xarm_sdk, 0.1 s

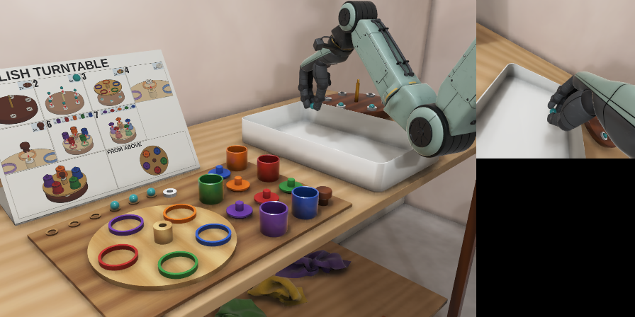R 638 -251 911, 0 1 -100, 92 -39 0, 9, tips 19 41 149, 32 68 150, 8 69 150, -13 50 70. Base. Camera 8 791 1245, 60 -70 -38, -76 -65 -1
arm.set_servo_cartesian([638.3, -250.5, 910.6, -179.8, -0.5, 66.8])
arm.set_gripper_position(63)
arm.move_thumb(19.3, 40.8, 149.0)
arm.move_index(31.6, 67.7, 150.4)
arm.move_middle(7.9, 69.2, 150.0)
arm.move_ring(-13.5, 50.3, 69.6)
base.move(0.0, 0.0, 0.0)

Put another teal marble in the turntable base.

arm.set_servo_cartesian([630.0, -313.3, 908.5, -180.0, 0.2, 61.3])
arm.set_gripper_position(0)
arm.move_thumb(20.6, 48.1, 147.1)
arm.move_index(30.6, 63.2, 149.1)
arm.move_middle(7.8, 66.3, 148.8)
arm.move_ring(-13.4, 50.3, 69.5)
